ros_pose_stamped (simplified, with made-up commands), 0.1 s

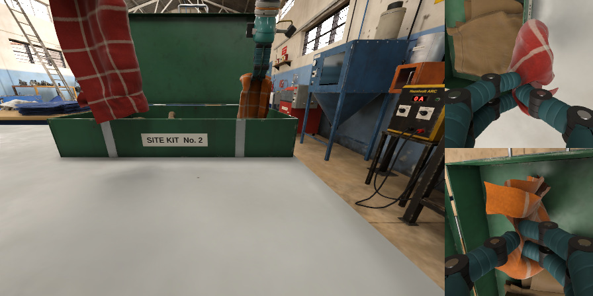R 741 -111 215, 40 1 -92, -92 0 -40, 0, tips 0 -7 144, 12 7 145, -12 8 146. L 511 225 362, 30 1 -95, -95 -1 -30, 0, tips 0 6 143, 12 -6 145, -12 -7 146. Base. Head 0 20. Camera 186 0 172, 94 0 -34, 0 -100 0
right_pose: {position: {x: 0.7408, y: -0.1106, z: 0.2153}, orientation: {x: -0.693, y: 0.691, z: -0.142, w: 0.147}}
right_gripper: {position: 0.0000}
right_thumb: {thumb_x: 0.0000, thumb_y: -0.0073, thumb_z: 0.1437}
right_index: {index_x: 0.0115, index_y: 0.0074, index_z: 0.1454}
right_middle: {middle_x: -0.0115, middle_y: 0.0080, middle_z: 0.1457}
left_pose: {position: {x: 0.5113, y: 0.2247, z: 0.3618}, orientation: {x: -0.703, y: 0.695, z: -0.105, w: 0.110}}
left_gripper: {position: 0.0000}
left_thumb: {thumb_x: 0.0000, thumb_y: 0.0056, thumb_z: 0.1435}
left_index: {index_x: 0.0115, index_y: -0.0063, index_z: 0.1454}
left_middle: {middle_x: -0.0115, middle_y: -0.0073, middle_z: 0.1459}
base: {forward: 0.0000, left: 0.0000, turn_left: 0.000}
head: {pan: -0.001, tilt: 0.350}

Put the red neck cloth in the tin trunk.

right_pose: {position: {x: 0.7252, y: -0.1107, z: 0.2006}, orientation: {x: -0.697, y: 0.695, z: -0.122, w: 0.127}}
right_thumb: {thumb_x: 0.0000, thumb_y: 0.0012, thumb_z: 0.1397}
right_index: {index_x: 0.0115, index_y: 0.0009, index_z: 0.1428}
right_middle: {middle_x: -0.0115, middle_y: 0.0003, middle_z: 0.1426}
left_pose: {position: {x: 0.5113, y: 0.2248, z: 0.3618}, orientation: {x: -0.703, y: 0.695, z: -0.105, w: 0.110}}
left_thumb: {thumb_x: 0.0000, thumb_y: -0.0030, thumb_z: 0.1394}
left_index: {index_x: 0.0115, index_y: 0.0001, index_z: 0.1431}
left_middle: {middle_x: -0.0115, middle_y: 0.0007, middle_z: 0.1426}
base: {forward: 0.0001, left: -0.0002, turn_left: 0.000}
head: {pan: -0.004, tilt: 0.350}
